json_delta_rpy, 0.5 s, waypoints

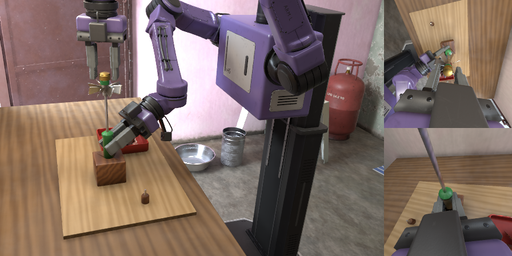R 548 205 98, 82 28 -50, 33 -94 0, 21. L 550 206 277, 0 0 -100, 94 -33 0, 37. Base. Camera 633 1028 521, -31 -86 -41, -95 31 5

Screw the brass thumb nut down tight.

{"right": {"position": {"x": -0.2, "y": -0.1, "z": -0.3}, "rotation": {"roll": 0.0, "pitch": 0.1, "yaw": 0.0}, "grip": 0.00}, "left": {"position": {"x": 0.5, "y": -0.6, "z": -0.2}, "rotation": {"roll": 0.0, "pitch": 0.1, "yaw": 49.7}}, "base": {"forward": 0.1, "left": 0.0, "turn_left": 0.0}}
